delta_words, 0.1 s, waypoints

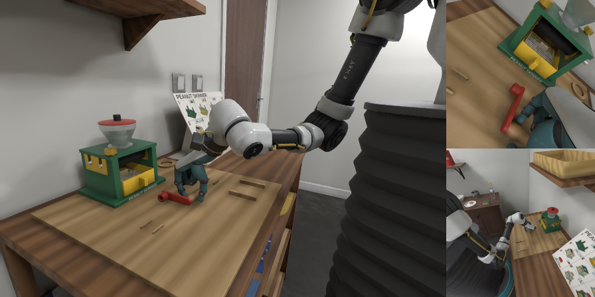R -73 275 481, 6 100 -3, -89 7 45, 20, tips 15 23 124, 15 71 125, 6 45 69, -10 40 62, -22 40 56. Base. Camera 303, 1 29 96, 100 -2 0

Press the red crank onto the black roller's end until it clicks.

R left 1 up 9 close 1t500500500i499500500m500499504r500500503l500500501 B500500500
